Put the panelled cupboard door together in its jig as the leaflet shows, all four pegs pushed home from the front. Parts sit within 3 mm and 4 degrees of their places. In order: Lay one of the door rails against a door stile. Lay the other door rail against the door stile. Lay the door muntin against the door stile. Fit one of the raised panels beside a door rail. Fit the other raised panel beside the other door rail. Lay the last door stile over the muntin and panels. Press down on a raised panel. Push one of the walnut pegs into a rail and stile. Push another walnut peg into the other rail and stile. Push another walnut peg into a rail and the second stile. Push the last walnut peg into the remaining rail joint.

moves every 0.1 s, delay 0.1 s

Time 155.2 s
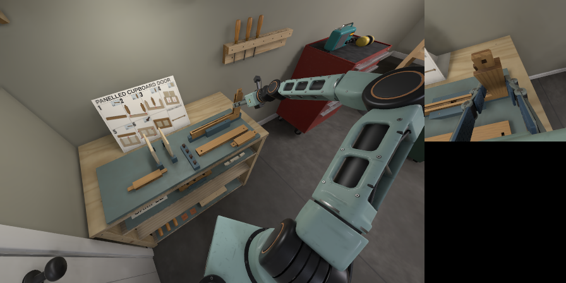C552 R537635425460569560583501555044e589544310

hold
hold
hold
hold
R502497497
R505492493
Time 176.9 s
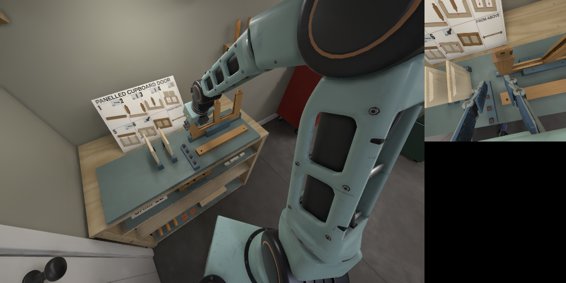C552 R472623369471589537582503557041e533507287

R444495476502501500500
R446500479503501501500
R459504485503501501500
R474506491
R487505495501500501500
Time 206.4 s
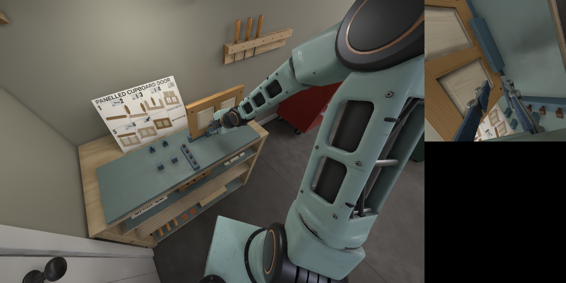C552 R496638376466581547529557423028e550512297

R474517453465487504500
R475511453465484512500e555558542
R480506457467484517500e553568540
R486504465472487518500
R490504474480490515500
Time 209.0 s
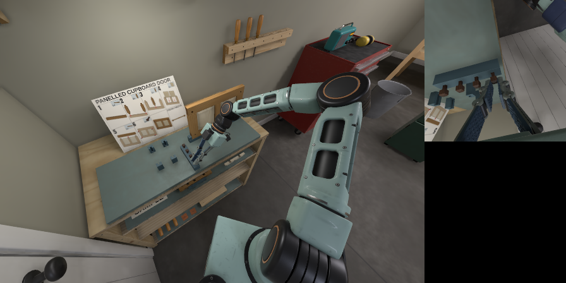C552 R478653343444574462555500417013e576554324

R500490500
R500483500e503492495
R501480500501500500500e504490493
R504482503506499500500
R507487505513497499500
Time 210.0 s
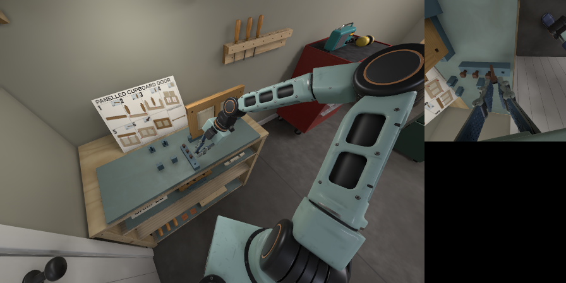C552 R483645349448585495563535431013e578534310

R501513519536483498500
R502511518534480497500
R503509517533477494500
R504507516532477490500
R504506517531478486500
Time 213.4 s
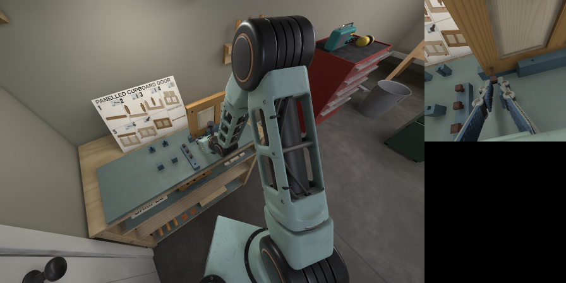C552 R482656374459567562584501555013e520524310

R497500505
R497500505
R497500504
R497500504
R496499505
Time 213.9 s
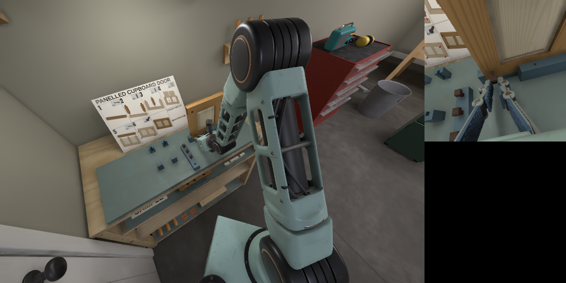C552 R481656377459567562584501555013e520525310

R496500505
R497500505
R497500504
R497500504
R498500503
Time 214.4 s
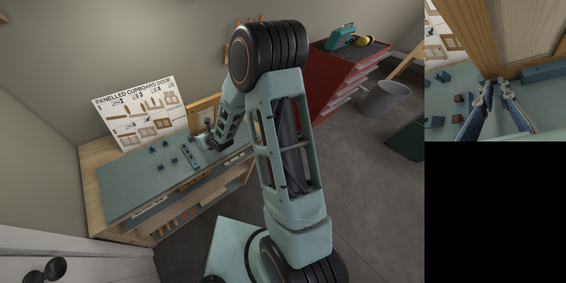C552 R479656379459567562584501555013e519525311

R499500502
hold
hold
R500499501500500500513
hold
R500500500
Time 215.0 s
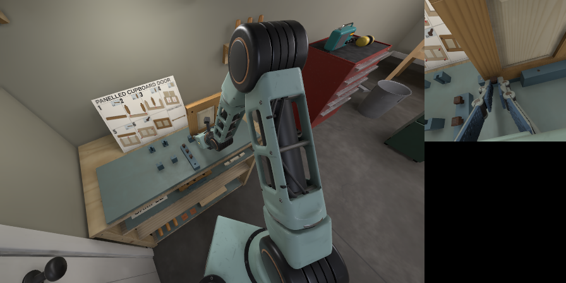C552 R478656380459567562584501555017e519526311

hold
R502500497
R505497492
R507494487498502501500
R507493485494506502500
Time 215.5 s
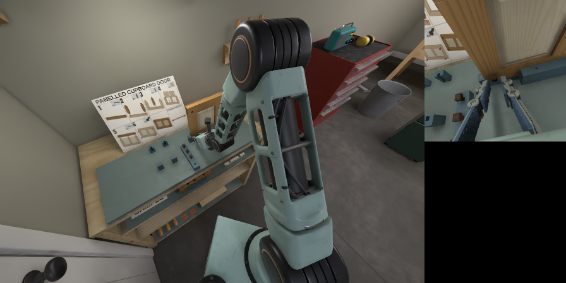C552 R480655378459567562584501554026e520525310

R505494485487511503503
R503495485480517504503
R500495485475523505500
R497494485472527505500
R495493484471529506500
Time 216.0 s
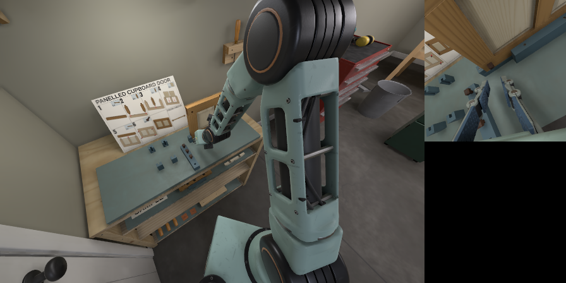C552 R481652369470583548595521523029e523517302

R495493483471529508500
R494493483471529508500
R495492482471529508500
R493492481470528508500
R493493483469527507500e508511517
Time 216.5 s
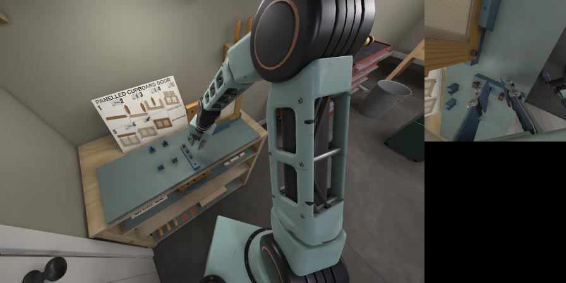C552 R478648360475596512586528457029e525515300

R492495485470525507500
R492498486472523506500
R493500489478517504500
R495502493486511502500
R497502495492506502500
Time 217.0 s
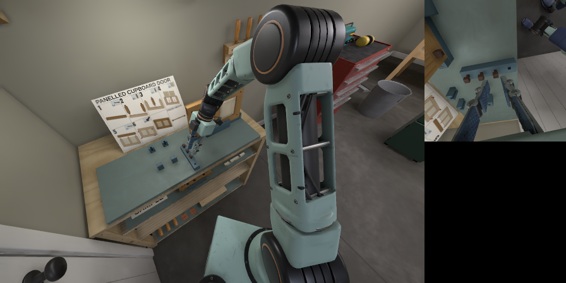C552 R474645352463590478558504419029e528522309

R499501498497503501500
hold
hold
hold
R498505499500499500500
R497510499
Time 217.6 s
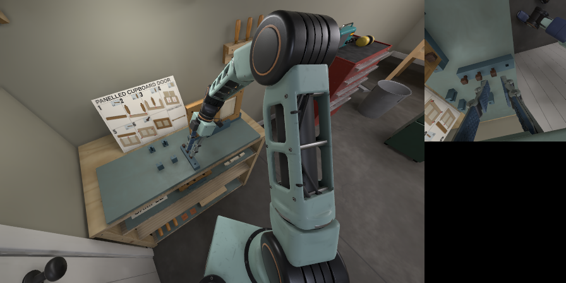C552 R473646351461589475554500416029e528523311

R497514499499499500500
R497515498
R497513498
R498509499
hold
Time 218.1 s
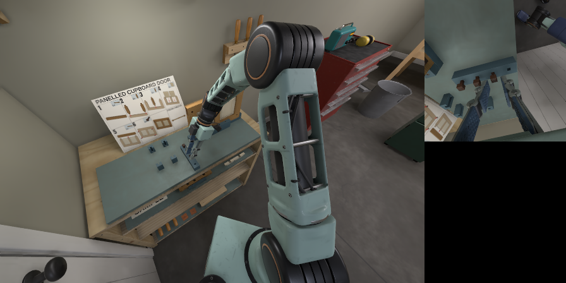C552 R472653350462589474556499417029e527527314

R500501500501500500471
hold
R500500500500500500500
hold
hold
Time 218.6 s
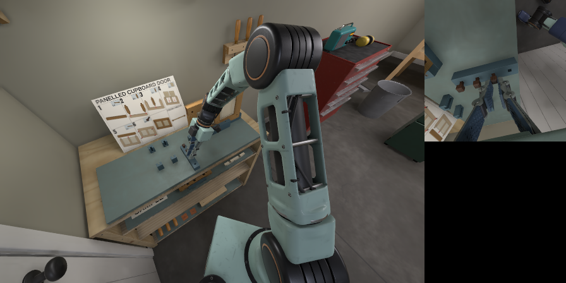C552 R471653350462589474556500417014e527527315

hold
R500499500
R500495500
R500488500
R500481500
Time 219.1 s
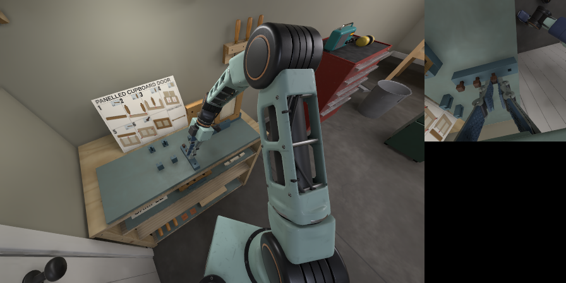C552 R471653350462589474556500417013e527527314

R502478501501500500500
R509481507506497497500
R518486514512493494500
R532494523520488490500
R544501529527484486500
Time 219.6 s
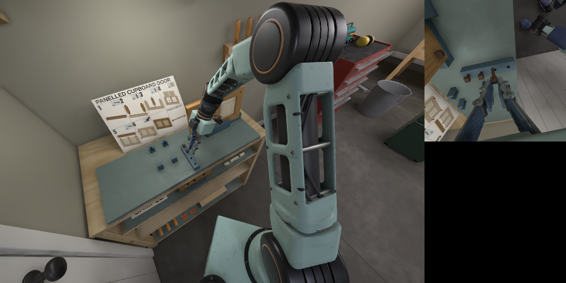C552 R476643354467592481560505420013e527520307

R551508534530481485500
R553513537530480486500
R553516538529479487500
R554516538528478488500
R554514537526477488500
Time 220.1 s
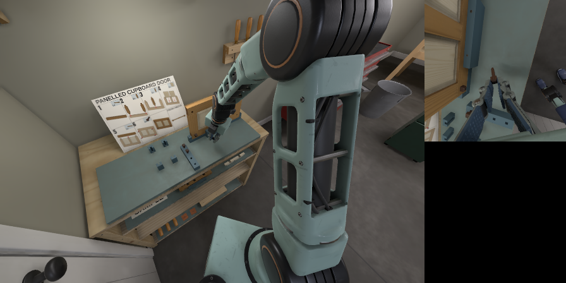C552 R502648372489596525586522454013e528514299

R555513537526476488500
R554512537526474490500
R552511536526474492500e546525528
R547509536526473495500e554534529
R539508535526473498500
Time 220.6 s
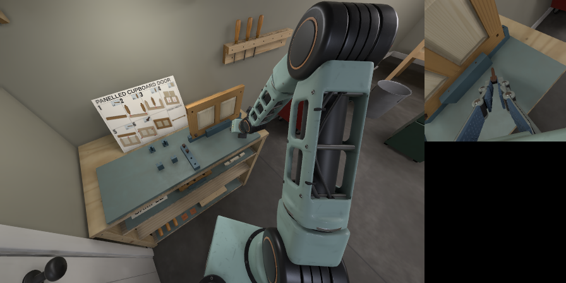C552 R531655393485576563599514507013e544522310

R530506533524475500500
R522504528520478501500
R513502521514483501500
R506501514509489501500
R502500508
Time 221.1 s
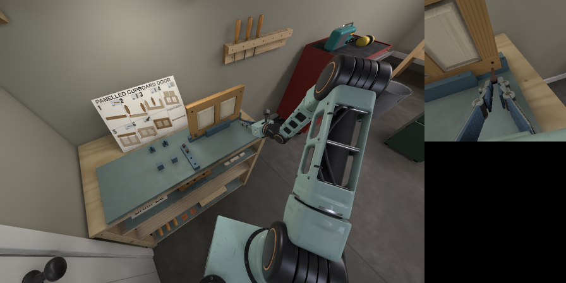C552 R546657409455548575586501551013e569543321

hold
hold
hold
R499500501
R498500502500500501500
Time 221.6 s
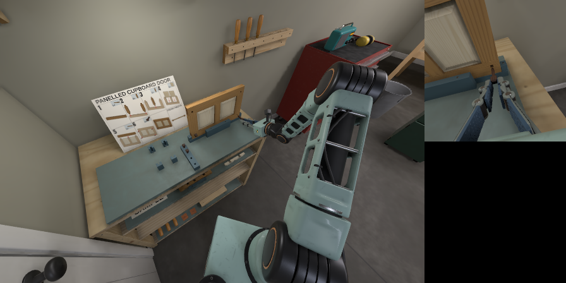C552 R546657411452546575584500554013e571546322

R497500503
R497500504
R497500504500499500500
R497500504
R497500504
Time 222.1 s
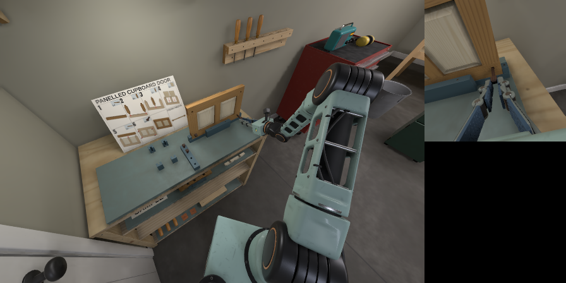C552 R545657413451545574583500555013e571546322

R497500505
R497500505
R497500505
R497500505
R497500505
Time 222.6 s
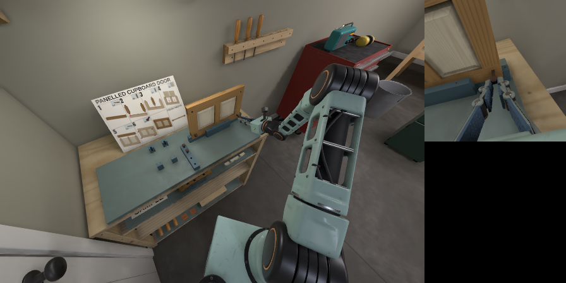C552 R543657416451545574583500555013e570547323

R496500505
R497500504
R497500504
R497500505
R496500505
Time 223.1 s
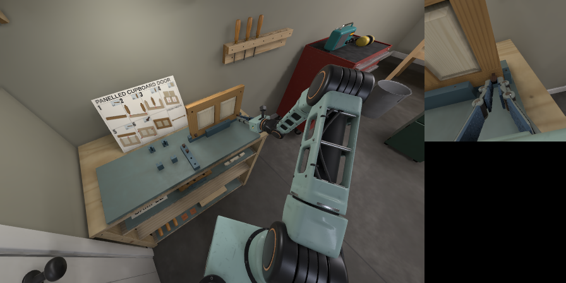C552 R541657418451545574583500555013e569548324

R497500505
R497500505
R497500504
R498500503
R498500502
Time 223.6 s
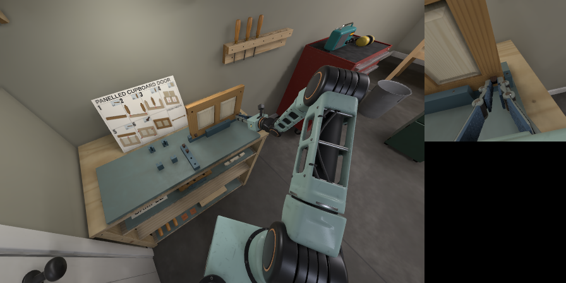C552 R540657421451545574583500555013e568549325

hold
hold
R500500500
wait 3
R500500500500500500513
hold
hold
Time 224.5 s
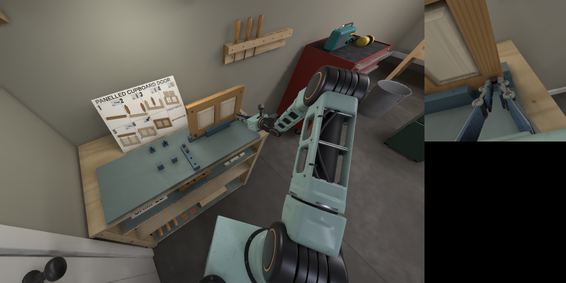C552 R540657421451545574583500555014e568549325

hold
hold
R503498495
R506496488500500499500
R506494479500500494500
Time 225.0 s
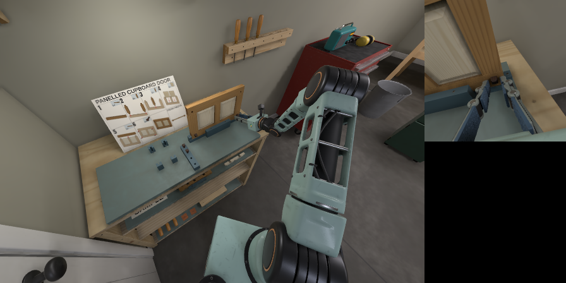C552 R540657420451545574583500555026e568548325

R500494473498498487503
R485494467494495476503
R470495464490493468503
R456496463487490465500
R449497465485488465500
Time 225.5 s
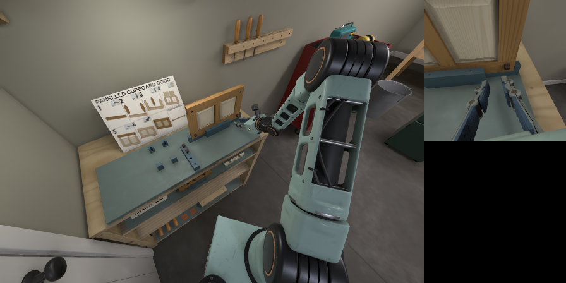C552 R535654405464564568576478561029e554531317

R446496468486486466500
R443494468488484466500
R443493468490482467500
R443491466491479468500
R444490464491477469500
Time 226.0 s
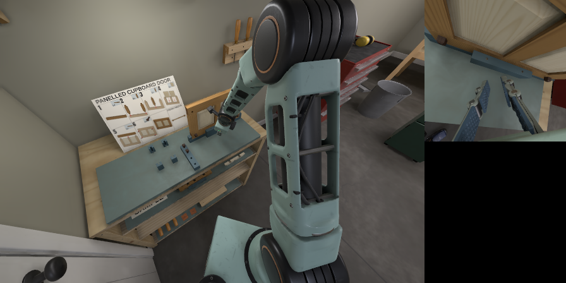C552 R507651386498589545534458584029e525518305

R445489463490476470500
R445490464488475472500
R445491465486475473500
R448494467486476474500
R454498470487478477500
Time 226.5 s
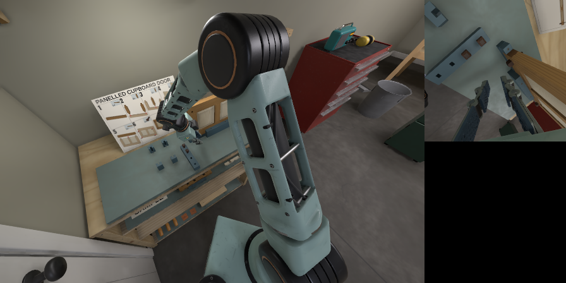C552 R478646366530589534472474593029e507523303

R468502478490484482500
R482505488493490489500
R493505495497495495500
hold
hold
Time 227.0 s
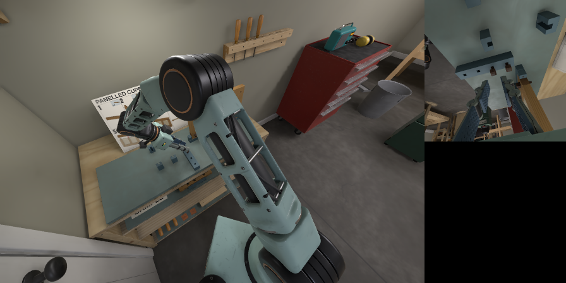C552 R463646356547583530445501584029e493534304

hold
hold
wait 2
R500499501
hold
hold
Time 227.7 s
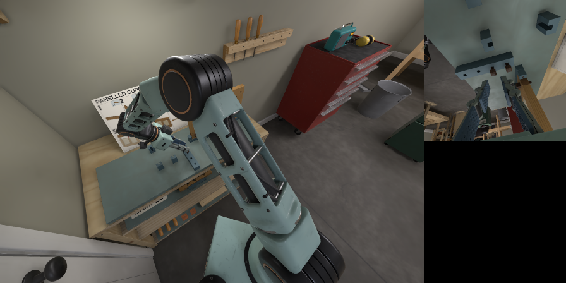C552 R463646356546583530445500584029e493534304

hold
R501505500
R503511501
R504515502
R504515503
R503512502
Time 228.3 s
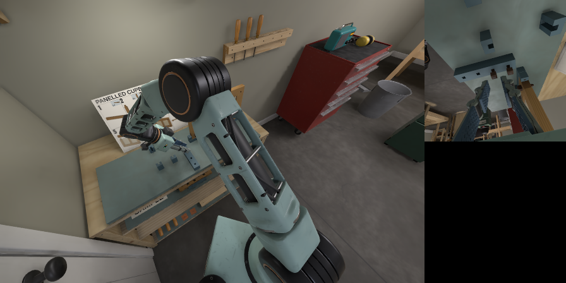C552 R464650357546583530445500584029e492535305

R502508501
R501504500
R500501500500500500471
hold
hold
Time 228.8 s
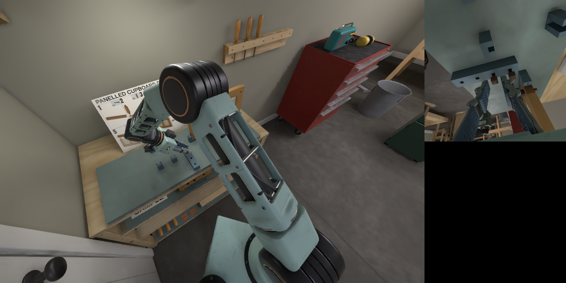C552 R465654357546583530445500584027e492537307

hold
hold
hold
R500499500
R500495500
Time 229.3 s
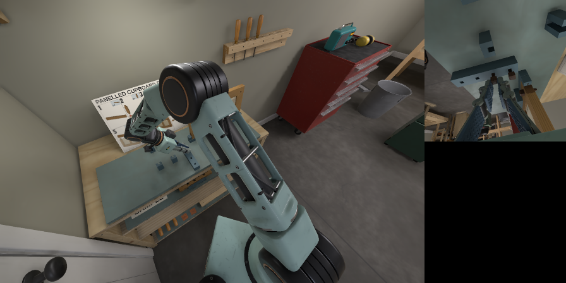C552 R465654357547583530445500584013e492537306

R500489500
R500482500
R501478500500501501500
R504480500500505507500
R508485500501510514500
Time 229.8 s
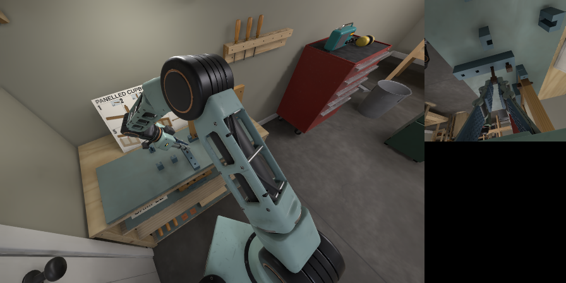C552 R465647357546584530445500584013e494533305

R512487501504516523500
R514488501505520530500
R515488503506523533500
R515488506506525534500
R514488508506526534500
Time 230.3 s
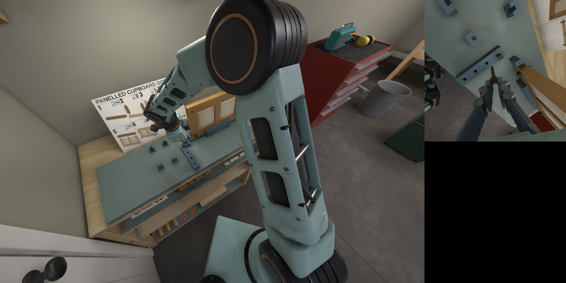C552 R471640358514595528479476595013e514516298

R513487509506526534500
R513485508507525533500
R514481507508525534500
R516476505509525534500
R516473505509524533500
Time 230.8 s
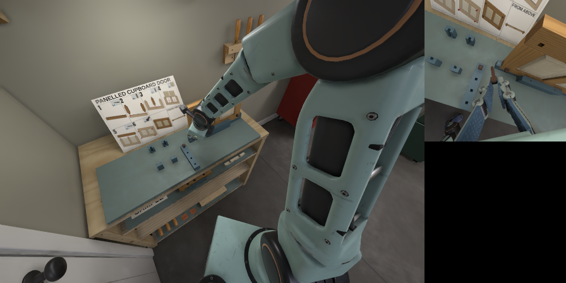C552 R479631363471585544544471585013e532505284

R513471509508523532500
R508472513506519528500e507497493
R502479515503513520500e502500500
R498488513501508512500
R499495509501504506500
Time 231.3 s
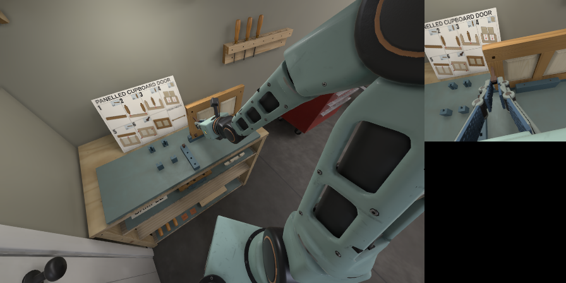C552 R485617368454559567581497558013e538503278

hold
hold
hold
R499500500
R498500501
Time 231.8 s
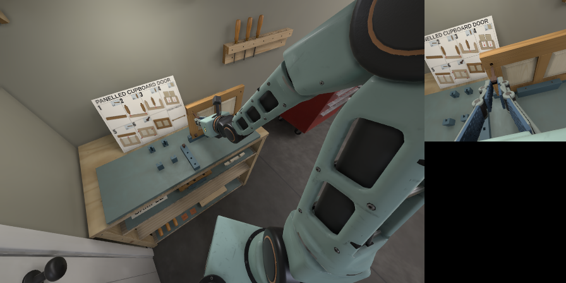C552 R485616370454556569583501555013e538503279

R497500503
R497500504
R497500504
R497500504
R496500505
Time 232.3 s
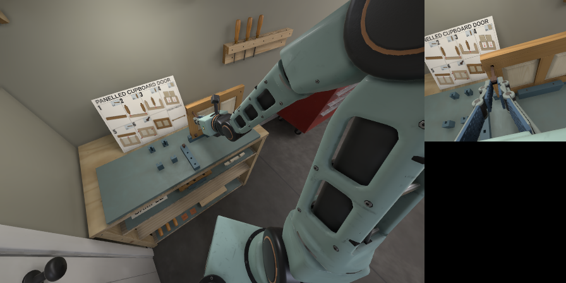C552 R483616372454556569583501555013e538503280

R496500505
R497500505
R497500505500500499500
R497500505
R497500505
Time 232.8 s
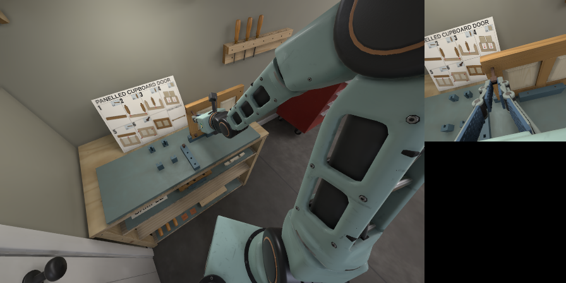C552 R481616375454556569583500555013e537504282

R496500505
R496501505
R497500505
R497500504
R497500505
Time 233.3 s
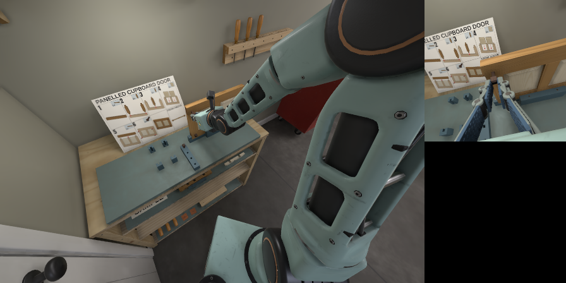C552 R480616377454556569583500555013e537505284

R497500505
R497501505
R497501504
R498500503
hold
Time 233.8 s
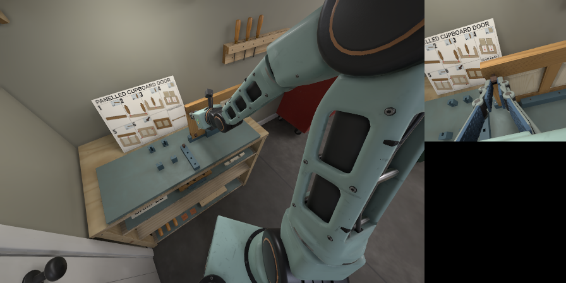C552 R478616380454556569583500555013e536506286

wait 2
R500501499
R501501497
R502501496
R502500496499500500513
R501500498
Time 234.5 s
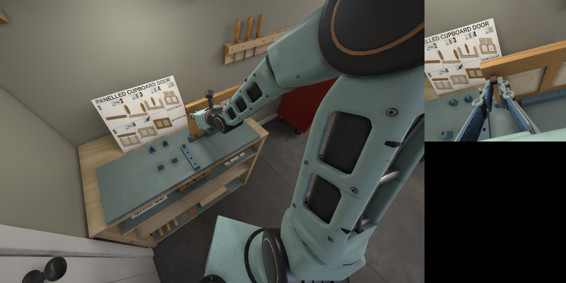C552 R479616379454556569583500555013e536506285

R500500500500500500500
hold
R501500499
R503501495
R505502492
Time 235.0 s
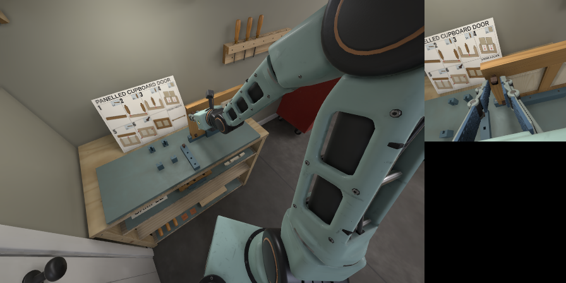C552 R479616378454556569583500555026e537505285

R507503491
R506502492
R504502494
hold
hold
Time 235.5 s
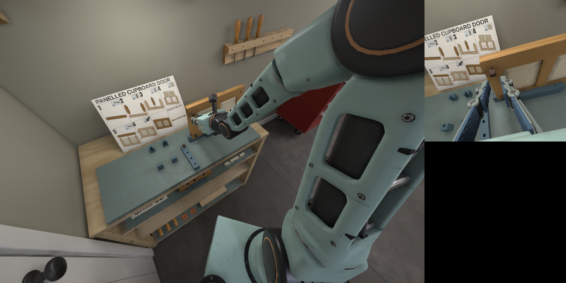C552 R482617374454556569583500555026e537504283

R500500500500500500474
hold
hold
hold
hold
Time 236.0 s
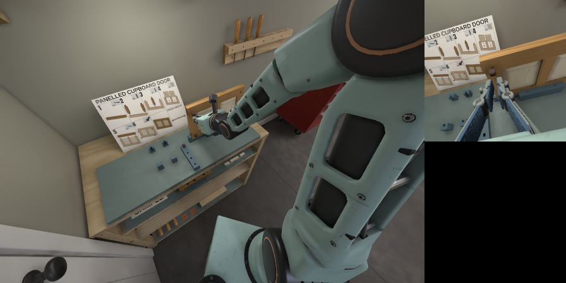C552 R482617374454556569583500555003e537504283

hold
R499500501
R498500503
R496499506
R496499507
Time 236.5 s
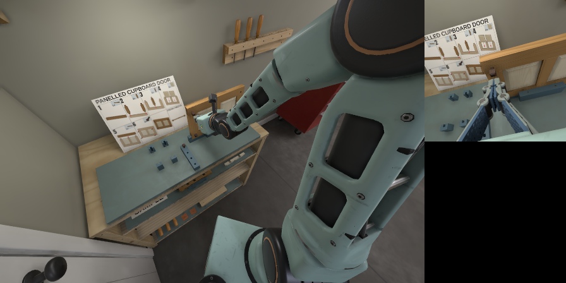C552 R482617374454556569583500555000e537505283

R496499507
R497500506
R497500504
hold
hold
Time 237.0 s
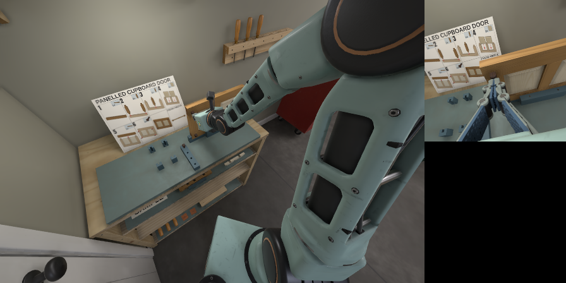C552 R479617378454556569583500555000e537506285

hold
hold
R504500495
R507501490500499499500
R507506488498497494500
R503513489496494488528
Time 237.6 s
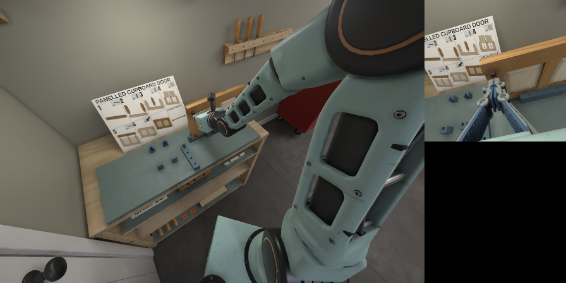C552 R481617375454556569583500556000e537505284

R497521490494489480500
R493525491491485474500
R487524492490481470500
R483522492490478468500
R482520492490478468500
